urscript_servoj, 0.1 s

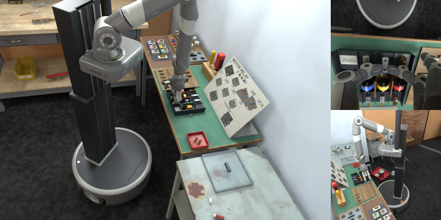R joints -36 53 5 127 -43 1 -51, 327 264 43, -4 5 -100, -68 73 6, 7, tips 0 -18 158, 30 95 176, 0 13 160, -30 99 175. Torso joints 922. Base. Camera 702 -803 1081, -26 65 -72, 89 45 9
servoj([-0.6357, 0.9207, 0.0950, 2.2132, -0.7453, 0.0203, -0.8888])
rq_move(243)
set_thumb([0.000, -0.018, 0.158])
set_index([0.030, 0.095, 0.176])
set_middle([0.000, 0.013, 0.160])
set_ring([-0.030, 0.099, 0.175])
set_torso([0.922])
set_base([0.000, 0.000, 0.0000])

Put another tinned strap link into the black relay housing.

servoj([-0.6446, 0.9322, 0.0867, 2.2069, -0.7408, 0.0107, -0.8837])
rq_move(255)
set_thumb([0.000, -0.012, 0.155])
set_middle([0.000, 0.004, 0.155])
set_ring([-0.030, 0.098, 0.175])
set_base([0.000, 0.000, 0.0005])
